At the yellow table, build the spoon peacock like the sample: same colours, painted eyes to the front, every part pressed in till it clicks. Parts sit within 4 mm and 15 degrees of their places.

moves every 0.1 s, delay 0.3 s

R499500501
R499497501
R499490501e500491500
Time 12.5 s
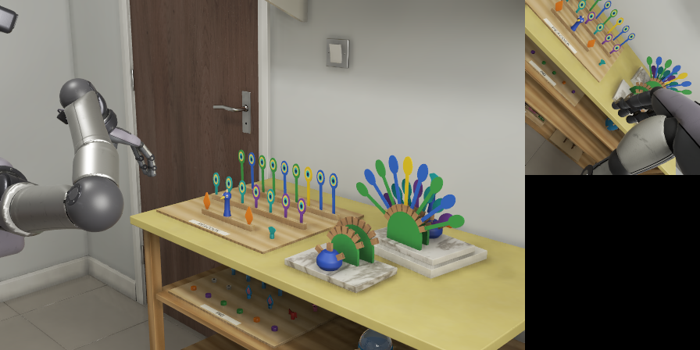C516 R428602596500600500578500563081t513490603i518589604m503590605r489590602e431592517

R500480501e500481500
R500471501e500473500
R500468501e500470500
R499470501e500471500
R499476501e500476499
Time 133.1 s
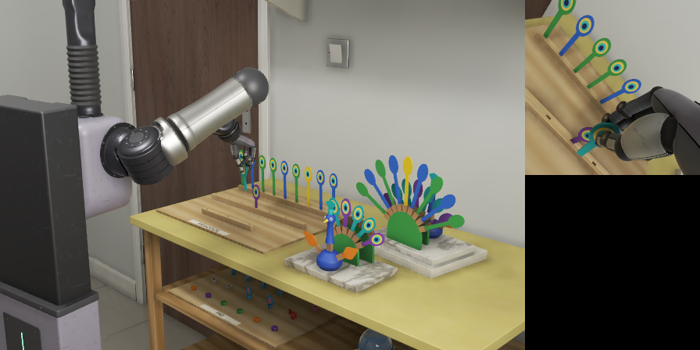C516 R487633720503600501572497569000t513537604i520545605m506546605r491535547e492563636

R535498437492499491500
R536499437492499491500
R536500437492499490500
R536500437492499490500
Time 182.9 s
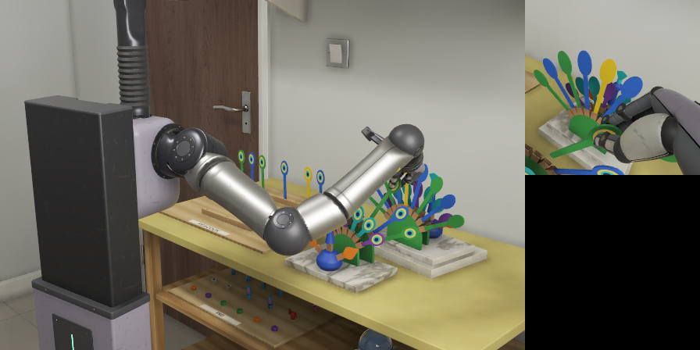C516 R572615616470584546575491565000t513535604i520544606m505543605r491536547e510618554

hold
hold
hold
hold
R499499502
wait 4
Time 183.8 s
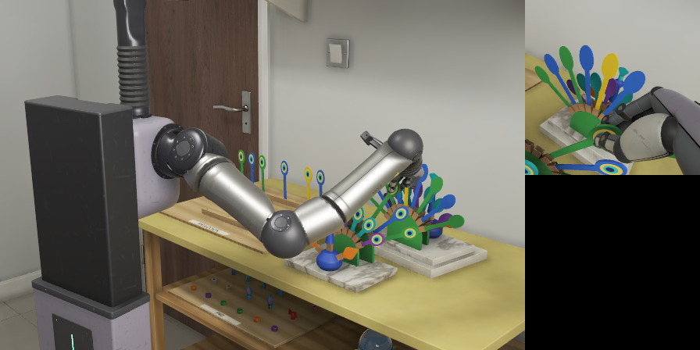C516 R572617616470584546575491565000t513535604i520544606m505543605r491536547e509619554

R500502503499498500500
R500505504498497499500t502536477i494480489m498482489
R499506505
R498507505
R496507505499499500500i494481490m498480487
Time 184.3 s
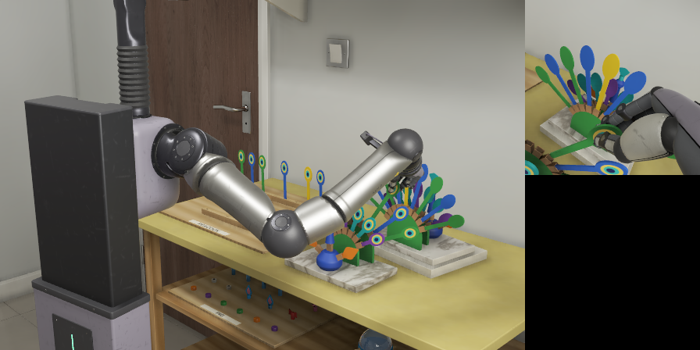C516 R572617617470584545575491566000t513535604i520544606m505543605r491536547e509619554

R495508505
R495510505
R495511506
R494512506
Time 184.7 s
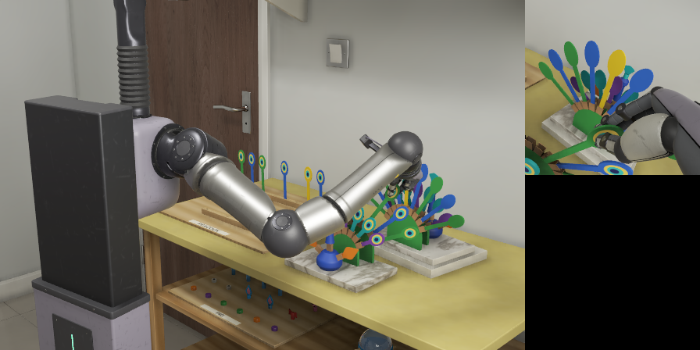C516 R571619618469585544573492568000t512535604i520543605m505544606r491536547e509619554

R494511506
R495508504
R498503503
R501496499
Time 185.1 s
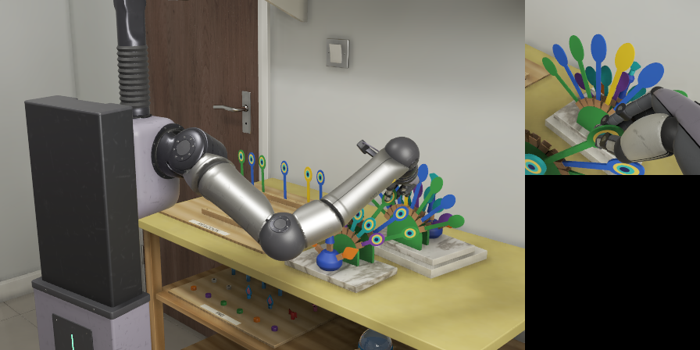C516 R570623620469585543573492568000t512535604i520543605m505544606r491536547e508620554

R503490497t505535477m498479486
R503489496
R502492498
hold
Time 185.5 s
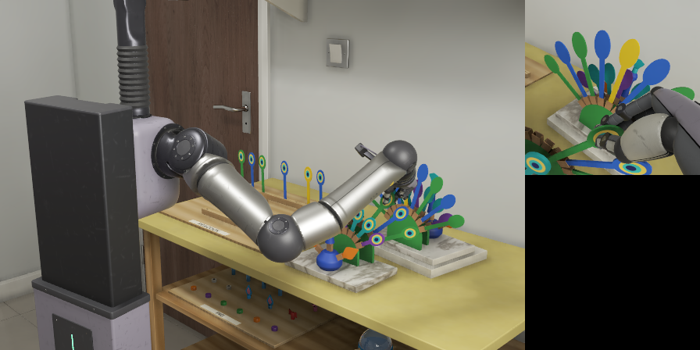C516 R569624620469585543573492568000t512535604i520543605m505544606r491536547e507621553

hold
hold
R501495499
R503491497
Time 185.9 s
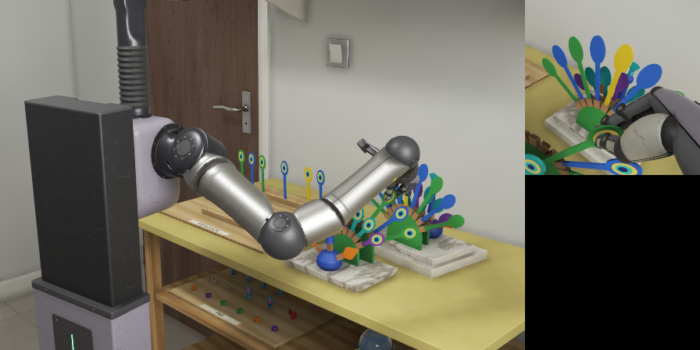C516 R570622619469585543573492568000t512535604i520543605m505544606r491536547e508620553

R505486495
R505486495
R504489496
hold
Rt506535478m498479485
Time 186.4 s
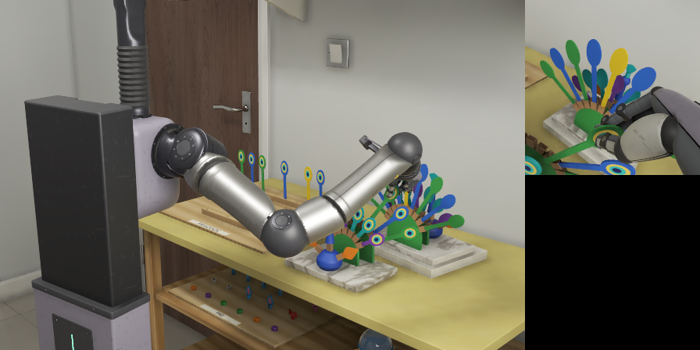C516 R571619618469585543573492568000t512535604i520543605m505544606r491536547e509619554

hold
hold
R498499501500505499500
R497500502499510498500
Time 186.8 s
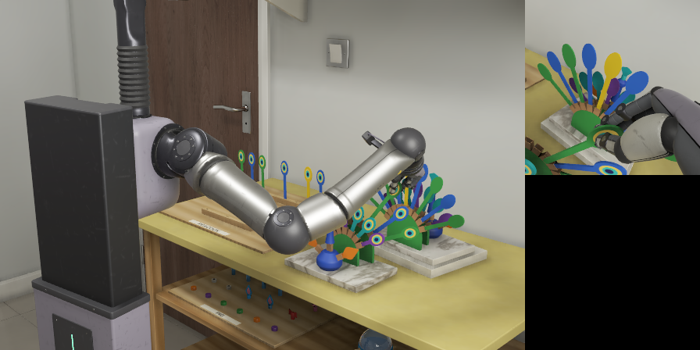C516 R572617617469585543573492568000t512535604i520543605m505544606r491536547e510617554

R496501502499515498500
R496502502498515497500
R496503502499512498500
R497504503
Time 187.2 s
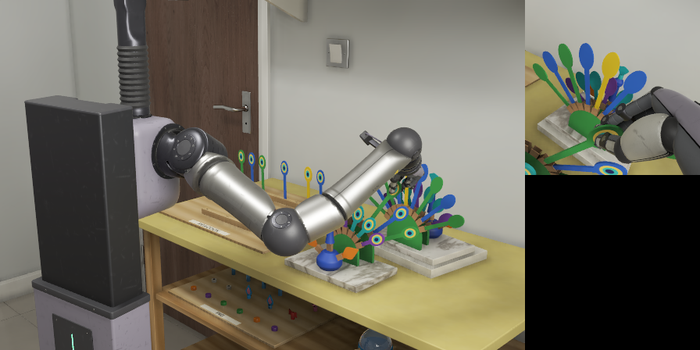C516 R572617617471585544575492565000t512535604i520543605m505544606r491536547e509618553

R496506504
R496508505
R495510506e496507501
R495511506
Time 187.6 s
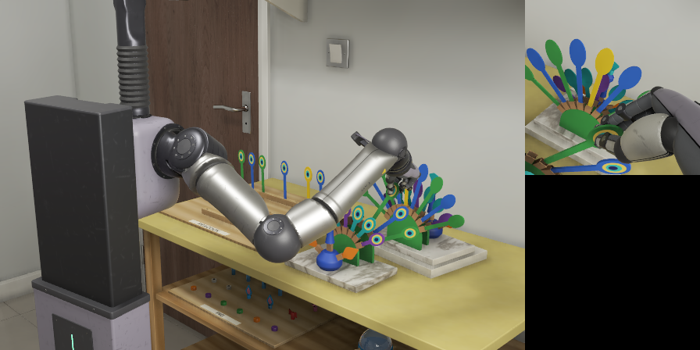C516 R571618618480586547584491554000t512535604i520543605m505544606r491536547e506621552

R494511506
R494511506
hold
hold
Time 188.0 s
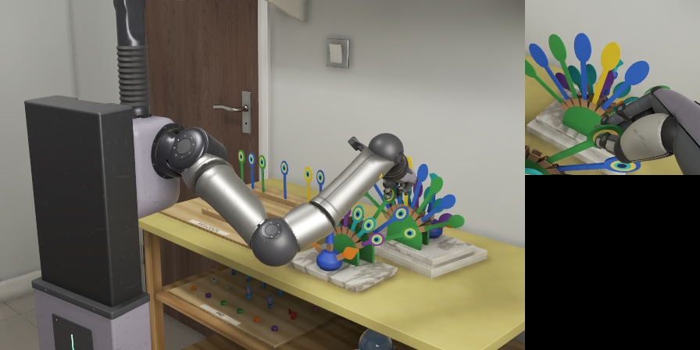C516 R570622619480586547584491553000t512535604i520543605m505544606r491536547e504622552

R499501502
R502497500
R502496499
hold
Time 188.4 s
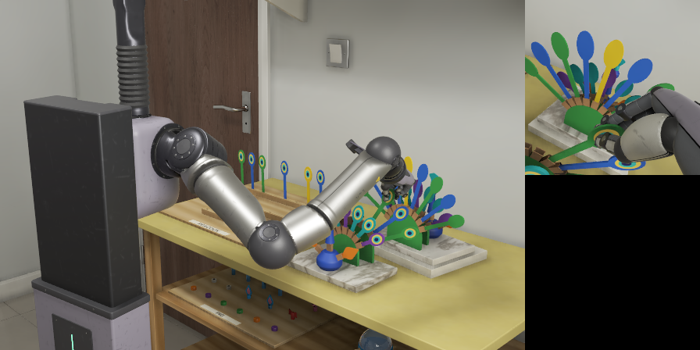C516 R569622619481586547584490553000t512535604i520543605m505544606r491536547e503623551

hold
hold
R500498501t505528485i495485493m499483489
Rt501510496i498495498m500494497
Rt500499500i500501500m500501500
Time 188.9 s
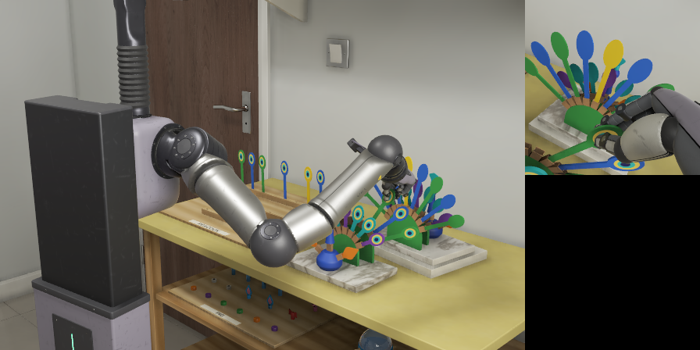C516 R570622619480586547584491554000t513535604i521543605m505544606r491536547e504623552

R500496500t500498500i499502500m500502500
R501489498t500498500i500503500m500503500
R503482497t500497500i500504500m500504500
R503477497t500493500i500508500m500507500r500499503
R503475500499500500500t500495500r500499504
R500474510498499499500i500504500m500503499r500499504
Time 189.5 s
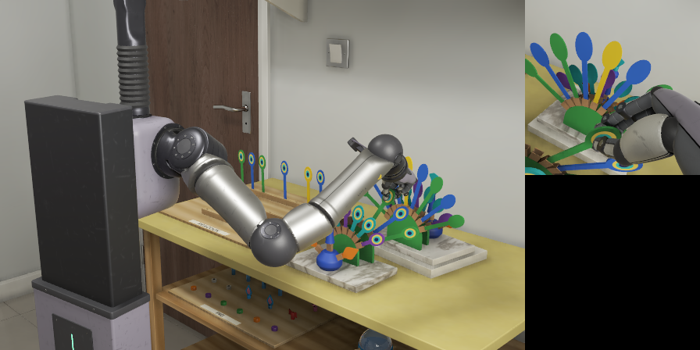C516 R570621619480586547584491553002t512531604i520545606m505546606r491536547e504622551

R496475523496499498500r500499504
R491474539494498496500r500499504
R489473553492497495500
R488475565491497494500
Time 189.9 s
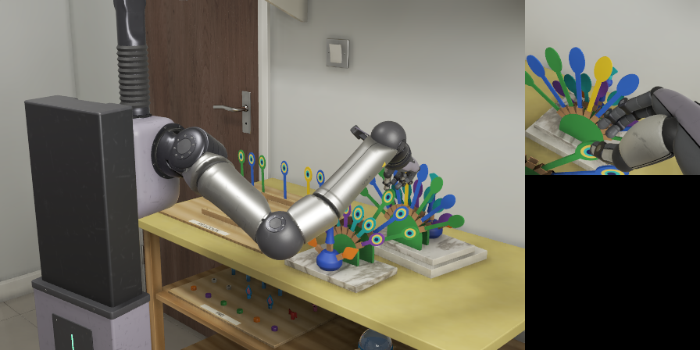C516 R571614619480586546584491554014t512526604i520552606m505553606r491535551e507618552

R488480572490496494500r501499501
R489486576489497494500
R490493577488496493500
R492500578488496493500
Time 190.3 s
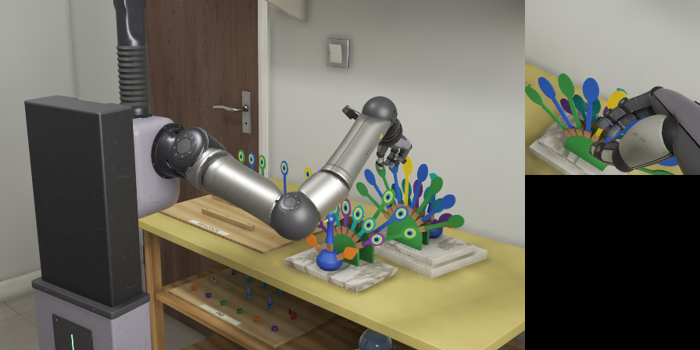C516 R569606632483591539582491557014t512526604i520552606m505552605r491534555e515609555

R494506577489496493500
R496513577489496493500
R498518575489496493500
R500524574489497493500
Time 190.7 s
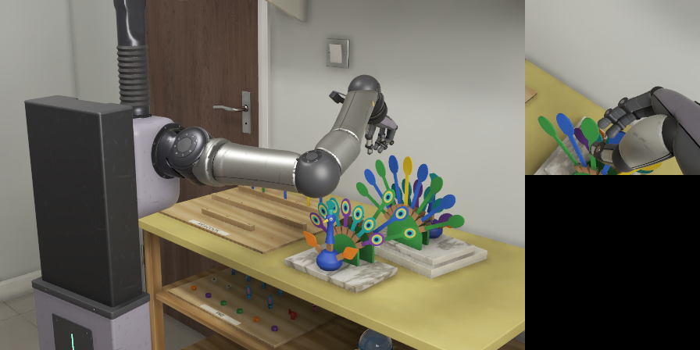C516 R566603656488596526579493561014t512526604i520552606m505552605r492533555e525591566

R502528572490497493500
R503531567491497493500
R504532560492497494500
R503529547494498495500
